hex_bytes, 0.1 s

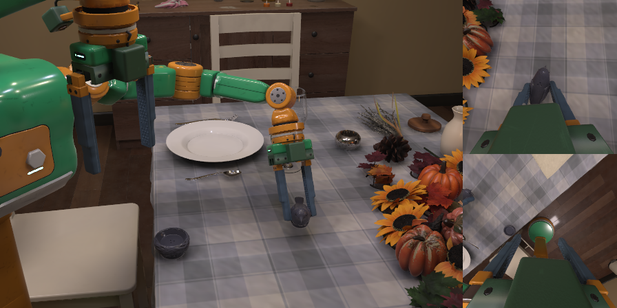R -137 261 527, 0 100 0, -59 0 -81, 80. L 133 515 764, 15 86 -48, -96 1 -29, 40. Camera 577, 0 45 89, 100 0 0

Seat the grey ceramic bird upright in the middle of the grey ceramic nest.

8008008008008008000008169007CC78C7E68AD9F8
